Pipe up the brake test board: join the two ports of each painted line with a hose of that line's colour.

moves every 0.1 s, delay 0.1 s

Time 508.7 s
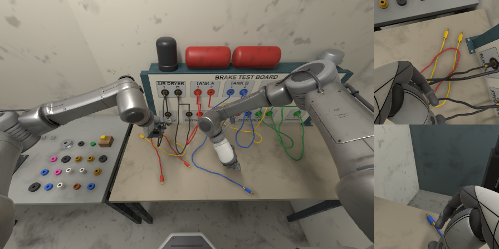C548 R557647324556582507504506400011t517532622i518570624m506547580r489544571e585551327 L479614351571556543562421501007t517466623i518432624m507453580r490457572e380572306 E499547

R510512480498520499500
R509513482498520499500
R509513484498520499500
R508514485498519500500
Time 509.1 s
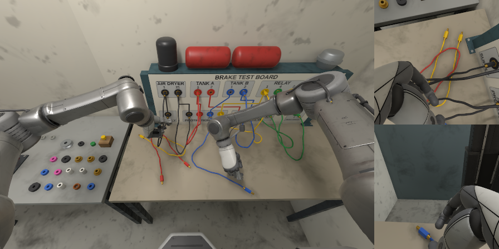C548 R561652315557581489476504403011t517532622i518570624m506547580r489544571e593557323 L479614351571556543562421501007t517466623i518432624m507453580r490457572e380572306 E499547

R507515487498519500500
R506516490498519500500
R505517492498519500500
R504519494499513500500
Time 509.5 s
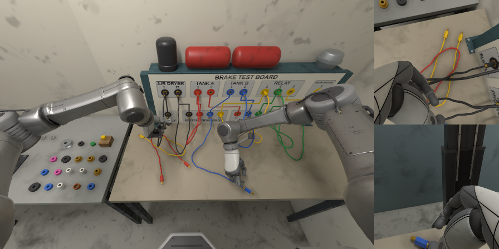C548 R563659309552580469447501415011t517532622i518570624m506547580r489544571e603565317 L479614351571556543562421501007t517466623i518432624m507453580r490457572e380572306 E499547

R502518495500507500500
R500511497
R500504499
R500500499
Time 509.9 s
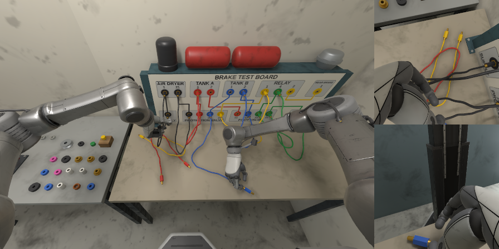C548 R564665307548579463439500421011t517532622i518570624m506547580r489544571e604570316 L479614351571556543562422501007t517466623i518432624m507453580r490457572e380572306 E499547

hold
R501500498
R508506494501499501500
R514512490501499502500
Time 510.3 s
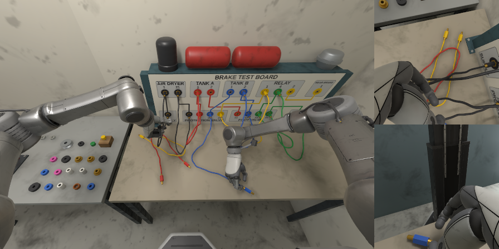C548 R564666307548580463440500420011t517532622i518570624m506547580r489544571e604570316 L479614351571556543562421501007t517466623i518432624m507453580r490457572e380572306 E499547

R514515490501499502500
R510515493
R504513496
R501509498
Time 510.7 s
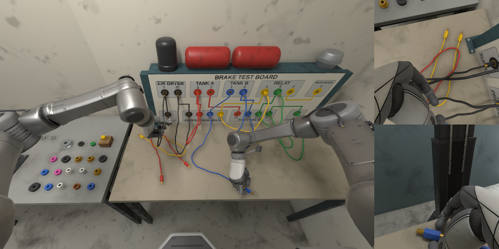C548 R569673304547581465440500420011t517532622i518570624m506547580r489544571e607573313 L479614351571556543562422501007t517466623i518432624m507453580r490457572e380572307 E499547

R499504499
Rt500499500
Rt501502501i500497501
Rt501503501i500496501
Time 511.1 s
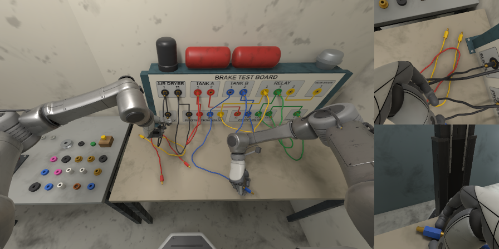C548 R569674304547581465440500420010t517532621i519569623m506547580r489544571e607574313 L479614351571556543562421501007t517466623i518432624m507453580r490457572e380572307 E499547

hold
Rt501504501i500495500
Ri500495500
Rt500499500i500499500
Rt500507497i501493496m500500498r500500499
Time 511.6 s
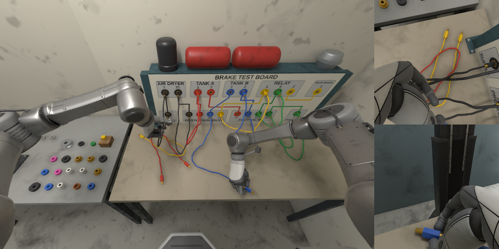C548 R569673304547581465440500420004t517535622i519565624m506547580r489544571e607574313 L479614351571556543562421501007t517466623i518432624m507453580r490457572e380572307 E499547

Rt501515494i502486492m500500496r500500497
R501502499t502520493i504481490r500500497
Rt501519494m500500497r500500497
R500499498t501518494i503483491m500500497r500500497
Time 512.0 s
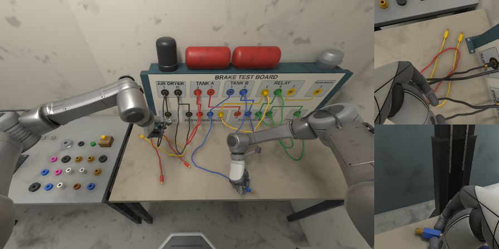C548 R569674304547581465440500420002t518537620i519563622m507547576r489544568e607574313 L479614351571556543562421501007t517466623i518432624m507453580r490457572e380572307 E499547

R501496498t501518494m500500497r500500497
R501490499t501519493i501483491m500500497r500500497
R500483499t501515495i492490495m500500497r500501497
R499478499t501509497i492495498m500500497r500501497
